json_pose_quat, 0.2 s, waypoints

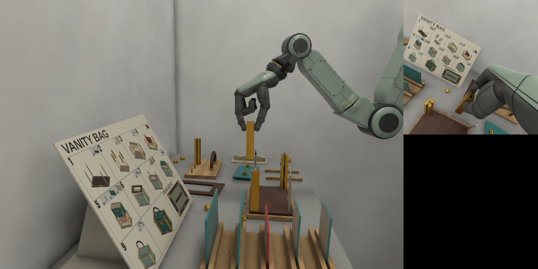R 415 422 234, -9 14 -98, 82 57 1, 7, tips 20 37 149, 22 72 151, 8 54 76, -13 51 67. Base. Camera -140 1135 373, 72 -67 -18, -68 -73 -1
{"arm": {"position": [0.415, 0.422, 0.234], "rotation": [0.076, -0.460, -0.884, -0.042], "gripper": 0.007, "thumb": [0.020, 0.037, 0.149], "index": [0.022, 0.072, 0.151], "middle": [0.008, 0.054, 0.076], "ring": [-0.013, 0.051, 0.067]}, "base": [0.000, 0.000, 0.000]}

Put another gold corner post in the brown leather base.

{"arm": {"position": [0.365, 0.428, 0.247], "rotation": [0.076, -0.458, -0.885, -0.036], "gripper": 0.000, "thumb": [0.022, 0.052, 0.144], "index": [0.024, 0.056, 0.145], "ring": [-0.013, 0.050, 0.068]}, "base": [0.000, 0.000, -0.001]}
